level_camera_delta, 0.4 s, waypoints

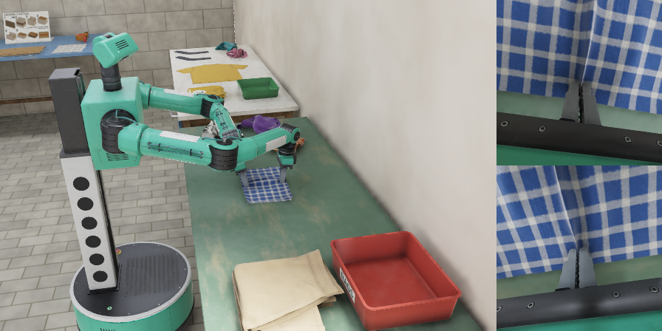R 115 953 1770, -13 99 -2, -12 1 99, 2. L -39 953 1746, 24 97 4, 13 1 -99, 3. Base. Camera 968, -1 45 89, 100 3 0

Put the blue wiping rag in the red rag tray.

R501491500500500500499 L500491500500500500499 B500500500
